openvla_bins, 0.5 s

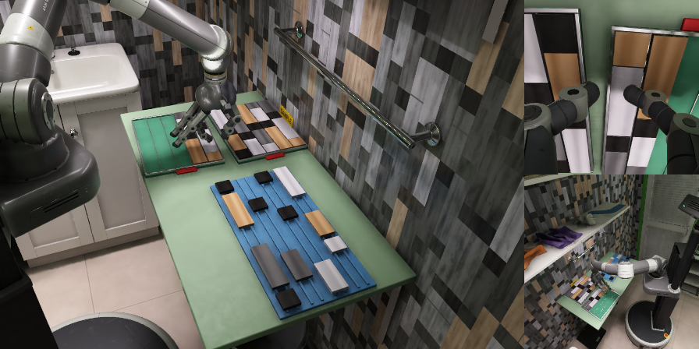R -133 -119 1367, -4 78 62, -93 19 -30, 26, tips 0 -26 176, 30 125 157, 0 24 178, -30 119 162. Base. Camera 818, 3 -79 -62

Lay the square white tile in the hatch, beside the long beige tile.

186 176 70 128 127 126 43 128 128 128 128 128 128 128 128 128 128 129 127 128 128 128
